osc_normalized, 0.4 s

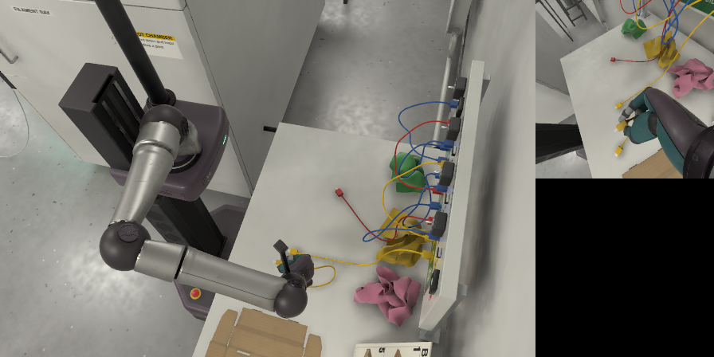R 396 -178 165, -68 23 -70, 63 66 -40, 0, tips 1 37 122, 18 50 123, 7 45 63, -10 43 56, -22 41 51. Base. Camera 635 -531 1276, -27 45 -85, 94 30 -14

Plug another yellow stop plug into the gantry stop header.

[0.221, 0.006, 0.086, -0.201, 0.316, -0.655, 1.00, 0.000, 0.000, 0.000, 0.000, 0.000, 0.000, 0.000, 0.000, 0.000, 0.000, 0.000, 0.000, 0.000, 0.000, 0.000, 0.000, 0.000, 0.000]
